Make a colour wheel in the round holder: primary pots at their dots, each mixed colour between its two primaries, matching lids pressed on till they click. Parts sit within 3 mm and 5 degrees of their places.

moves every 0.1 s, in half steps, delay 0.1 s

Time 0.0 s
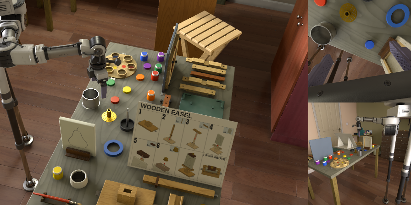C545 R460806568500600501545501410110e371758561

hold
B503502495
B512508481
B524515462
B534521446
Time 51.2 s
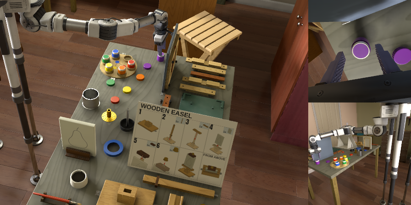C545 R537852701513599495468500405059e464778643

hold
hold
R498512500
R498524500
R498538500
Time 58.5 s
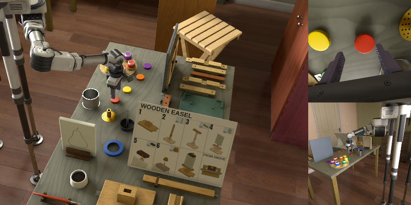C545 R476857612500600500468500405060e401770569

R499514496
hold
hold
R498510502
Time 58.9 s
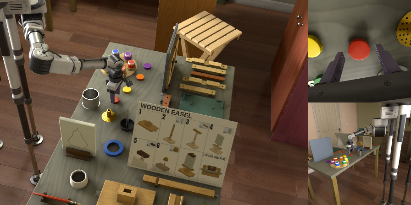C545 R476861610500600500468500405060e401772568

R499520504
R499526504
R500522502
R500514502
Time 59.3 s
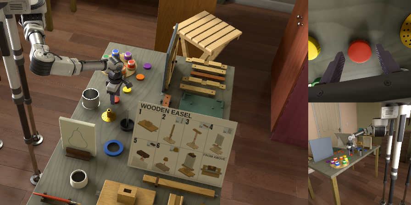C545 R476864611500600500468500405060e401774569

hold
R500500500
R500500498500500502474
hold
hold
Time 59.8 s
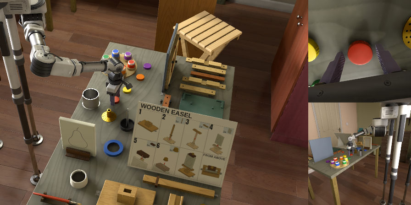C545 R476866611500600500468500405060e402775569

hold
hold
hold
hold
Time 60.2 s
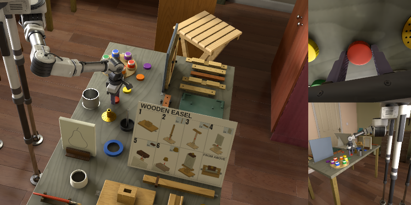C545 R476866611500600500468500405044e402775569

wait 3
R500480502e496482499
R501456504e496470501
R504428516e498458502
R509418533e511458508
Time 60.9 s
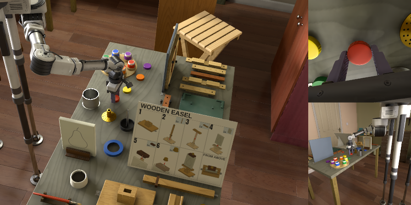C545 R476862611500600500468500405043e402772569

R518432562500500500500e533464515
R523460585e556482524
R528480603e572492531
R531486607e579500536
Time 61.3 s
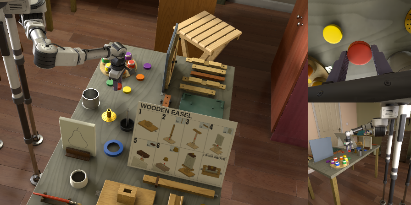C545 R479849622500600500468500405043e408765571

R531490607e582502544
R531490607e580502548
R531492607e577502551
R533490608e575504555
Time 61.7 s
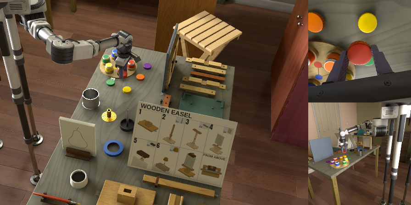C545 R485847643499600500468499405043e424765580

R531490607e575500563
R530492605
R526498591502500498500
R522506576
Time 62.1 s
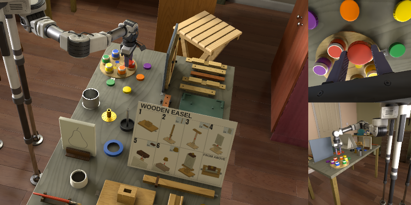C545 R491845664499600499468499405043e439766593

R514516548
R508520527
R503516508
hold
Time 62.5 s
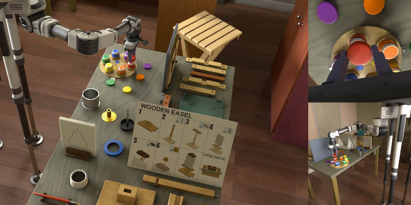C545 R494847676500600500468500405043e446769600

hold
hold
hold
R500514502e505500507
R500526502
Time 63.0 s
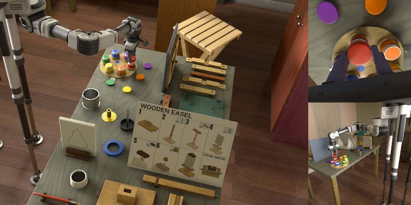C545 R494848676500600500468500405043e446769601

R500528502
R500522500
R500518500
R500520500
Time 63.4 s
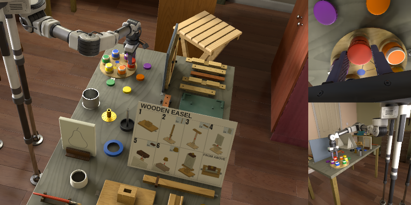C545 R494853676500600500468500405043e447771601

R500522500
R500526500
R500534500
R500540500
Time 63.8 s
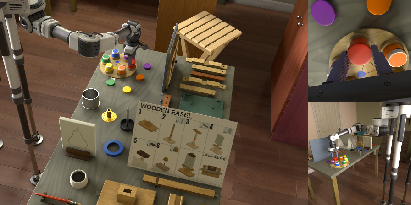C545 R494854676501600500468500405043e447773602

R500542500
hold
hold
R500522500
R500504500500500502515e500492502
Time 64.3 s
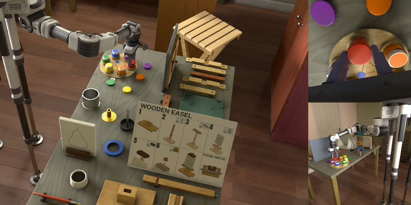C545 R494855676501600500468500405043e447773602

R500502500e500490502
R500500500e500496500
hold
hold
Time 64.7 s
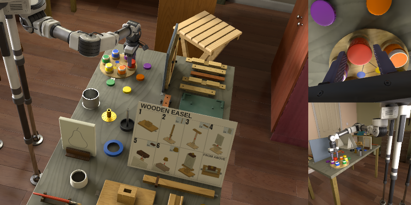C545 R494855676500600500468500405058e447772602

hold
R500496500
R500478500
R499460496
R496456476
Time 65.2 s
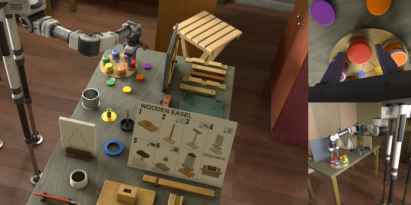C545 R494853676500600500468500405058e447771601

R495466452
R492490422e456486450
R491510402e447492443
R489522390
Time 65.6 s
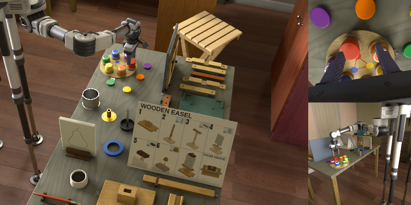C545 R493846668500600500468500405058e442768595

R489522388
R489522390e437508447
R490524394e440504455
R490534410
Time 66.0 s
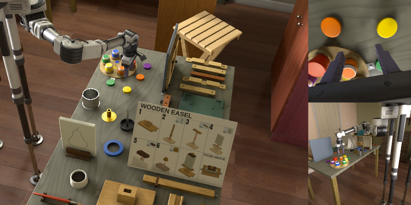C545 R491851646500600501468501405058e429769583

R494540432
R496540462
R500534484498500500500
R500520498
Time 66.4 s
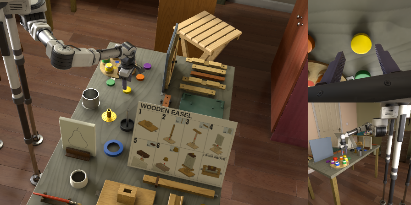C545 R490858631500600501468501405058e421772578

R500508500
hold
hold
R502510500
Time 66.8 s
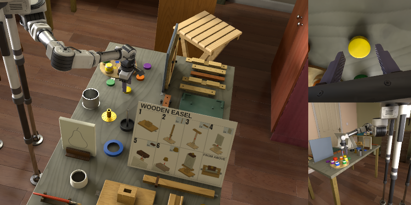C545 R490860631500600500468500405058e422773578

R504520499
R502528500
R502524500
R500516500
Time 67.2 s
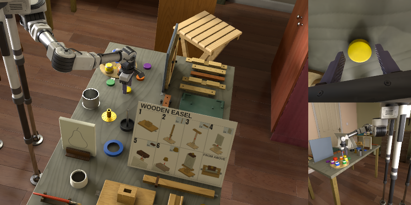C545 R490864631500600500468500405058e422776578

hold
hold
R500500500500500500476
hold
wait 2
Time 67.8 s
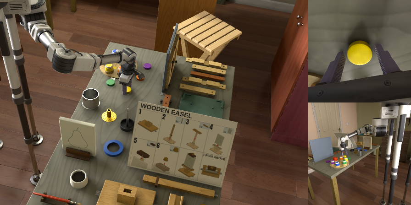C545 R490866631500600500468500405058e422777578

hold
hold
hold
hold
R500478500e500478502
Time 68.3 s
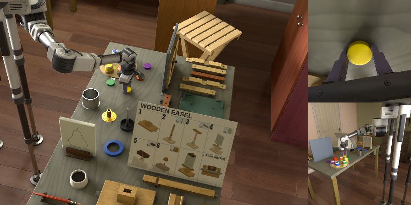C545 R490866631500600500468500405044e422777578

R498454502
R492426511
R481416523
R465432546
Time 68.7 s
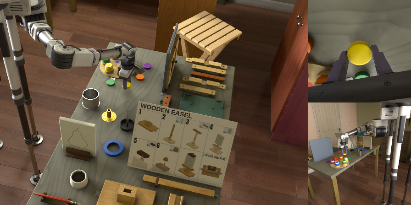C545 R489855632500600500468500405044e421772578

R448458569e505466507
R438480584e514478510
R435484589e521482515
R433488589e525492518
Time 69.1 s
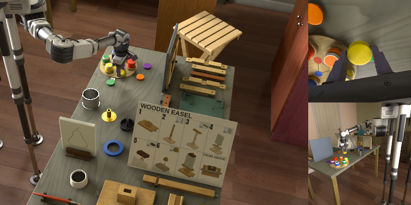C545 R479847646500600500468500405044e422764579

R433488587e530488524
R439494578e532494525
R452502566e532500523
R470514541e523506515
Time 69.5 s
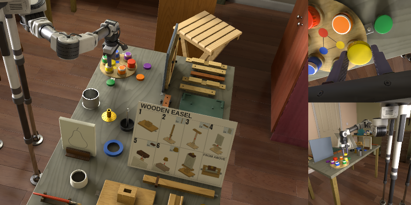C545 R466845662500600499468500405044e427762583

R485522521
R495518507
hold
hold
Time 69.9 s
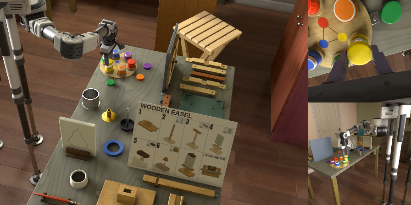C545 R463848666500600500468500405044e431764585

hold
R502508500
R502518500
R502522502
R500520500
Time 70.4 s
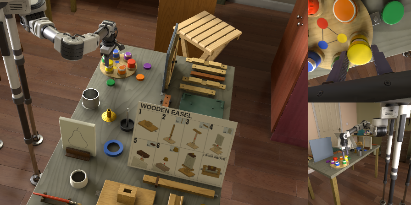C545 R463850667500600500468500405044e431765586

R500518500
R500520500
R500522500
R500522500
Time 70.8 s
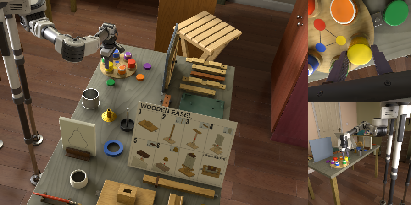C545 R463854667500600500468500405044e432768586

R500528500
R500534500
R500534500
hold
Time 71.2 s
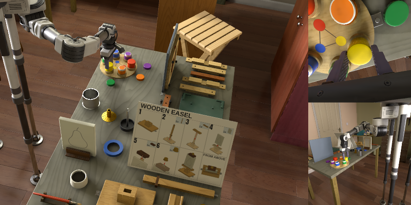C545 R463854667501600500468500405044e432768586

hold
R500518500e500502498
R500504500500500502515e500494502
R498502500
R498500500
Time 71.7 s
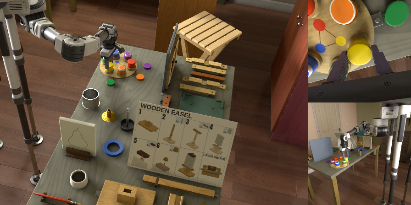C545 R463854667500600500468500405044e432768586

hold
R502494500
R502478500
R506456499
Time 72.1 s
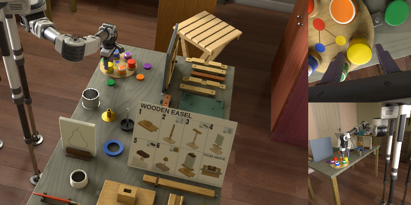C545 R463854667500600500468500405059e432767586

R525446494
R553450490
R584466483e512490512
R602486480e521500517
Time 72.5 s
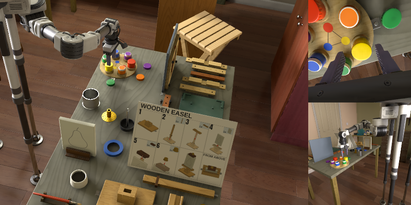C545 R468845665500600500468500405059e431763586

R610506477e530514524
R608524477e535526527
R604538480e539534532
R598548481e537536533
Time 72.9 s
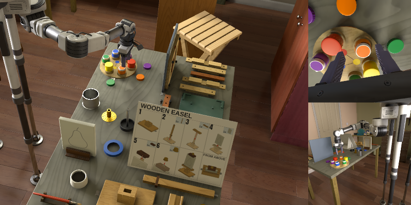C545 R489845661499600500468500405059e437766590

R580556483
R559560487
R533554493
R514540498
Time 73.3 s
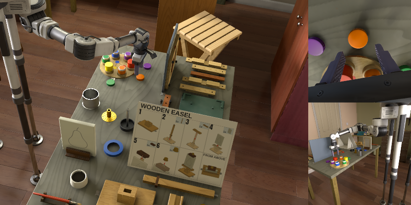C545 R505855658499600500468500405059e443773596

R504522499
R500508500
hold
hold
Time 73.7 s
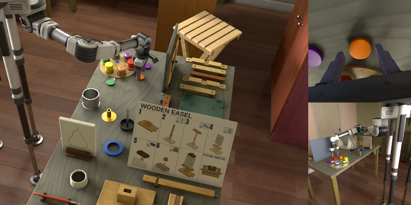C545 R507861658500600500468500405059e444777597

R500510500
R500520500
R498526500
R498524500e500506500
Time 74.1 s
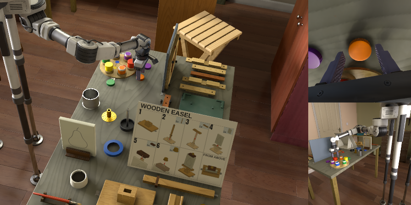C545 R507863658500600500468500405059e444778597

R500516500
hold
R500500500
R498500500502500500476
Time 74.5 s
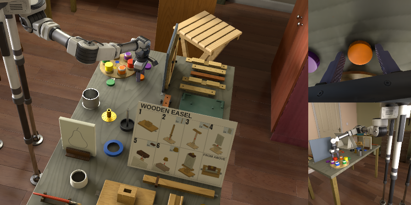C545 R507866658500600500468500405059e445779598

hold
R500502500
hold
hold
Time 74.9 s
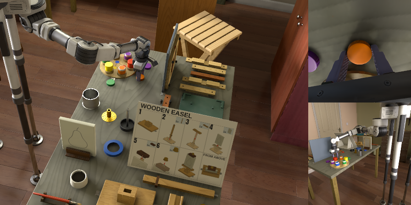C545 R507866658500600500468500405044e444779597

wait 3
R500482500
R498458500500498500500
R494430501500496500500
R484416502498496500500e488450490
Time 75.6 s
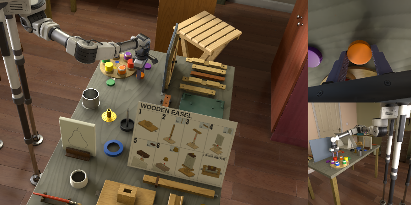C545 R507860658500600501469500405044e444778597

R462426506498494500500e479448481
R437448512500494500500e472458474
R415468515500492502500e469470472
R410474518500492502500e467474471
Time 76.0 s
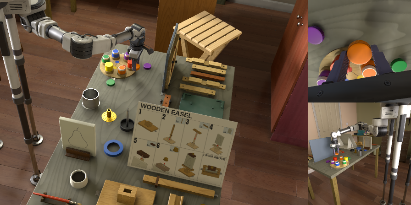C545 R498847659501600500472500404044e440769593

R415486515e472478478
R431498513500496502500e479490483
R457512509
R481520505
